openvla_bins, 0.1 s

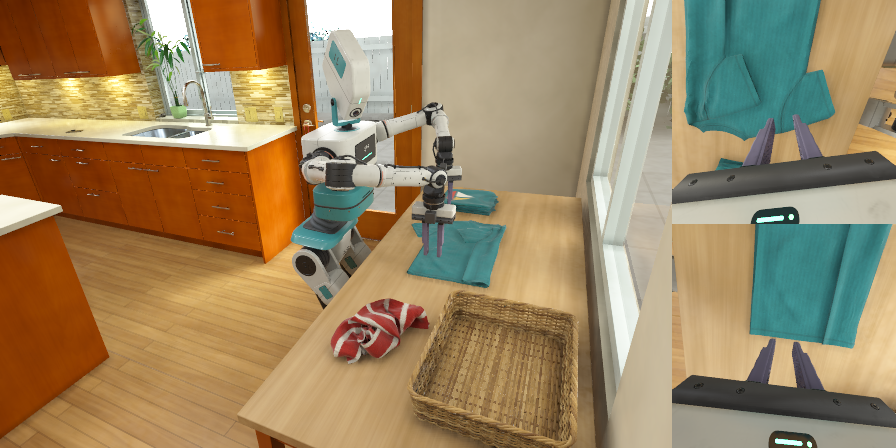R 318 91 1360, 8 90 42, 89 12 -44, 32. L 438 -71 1687, 8 90 42, -99 2 16, 34. Base. Camera 1558, -8 -90 -42

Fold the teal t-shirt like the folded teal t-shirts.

120 130 134 128 128 128 63 115 131 132 128 120 125 60 128 128 128
